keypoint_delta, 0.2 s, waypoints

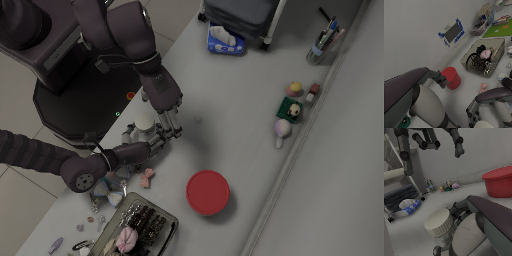R -122 873 358, 23 49 84, 97 -11 -20, 56, tips 16 6 140, 22 77 142, 4 77 141, -12 75 137, -27 70 121. L -72 715 322, -4 100 -5, -57 2 82, 110, tips 15 20 139, 23 -105 141, 6 -105 141, -9 -32 70, -23 -31 62. Camera 913, 2 93 38, 100 -2 0

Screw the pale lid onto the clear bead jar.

R502499500460503505532497494t499482499i500519499m500518499r500519500l500526500 L505491502461498459533500519t501500500i500499499m500500500r500500500l500499499
